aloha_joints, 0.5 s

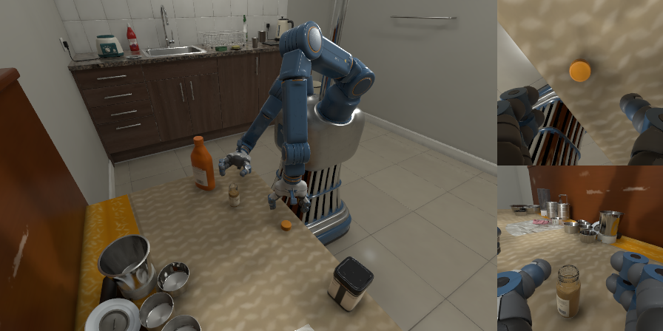R joints -46 106 -44 99 0 -96 120, 518 100 136, 68 73 -6, 73 -68 1, 61, tips 0 -43 116, 15 41 117, -15 41 117. L joints -7 60 -46 108 56 25 82, 412 339 103, 0 -1 -100, 89 -46 1, 85, tips 0 54 116, 15 -53 118, -15 -53 118. Torso joints 81. Camera 802 794 681, -37 -73 -57, -89 46 -1
[-0.119, 1.053, -0.806, 1.879, 0.980, 0.433, 1.432, 0.74, 0.000, 0.054, 0.116, 0.015, -0.053, 0.118, -0.015, -0.053, 0.118, -0.802, 1.848, -0.771, 1.730, -0.008, -1.682, 2.095, 0.53, 0.000, -0.043, 0.116, 0.015, 0.041, 0.117, -0.015, 0.041, 0.117, 0.081]

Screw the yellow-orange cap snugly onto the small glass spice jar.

[-0.119, 1.052, -0.806, 1.880, 0.980, 0.432, 1.431, 0.74, 0.000, 0.055, 0.116, 0.015, -0.053, 0.118, -0.015, -0.053, 0.118, -0.622, 1.882, -0.655, 1.697, -0.173, -1.750, 1.895, 0.54, 0.000, -0.043, 0.116, 0.015, 0.041, 0.117, -0.015, 0.041, 0.117, 0.081]
